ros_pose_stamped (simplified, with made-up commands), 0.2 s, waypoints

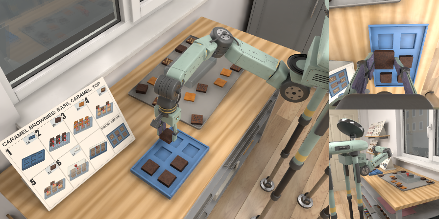R 621 387 102, -1 -1 -100, -97 23 0, 49. Base. Camera 340 1008 989, 29 -61 -74, -90 -43 0
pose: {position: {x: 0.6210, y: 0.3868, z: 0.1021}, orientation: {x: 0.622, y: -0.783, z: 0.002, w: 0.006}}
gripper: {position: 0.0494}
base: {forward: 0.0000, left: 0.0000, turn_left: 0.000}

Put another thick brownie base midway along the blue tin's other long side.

pose: {position: {x: 0.6237, y: 0.4234, z: 0.0941}, orientation: {x: 0.626, y: -0.780, z: -0.001, w: 0.000}}
gripper: {position: 0.0455}
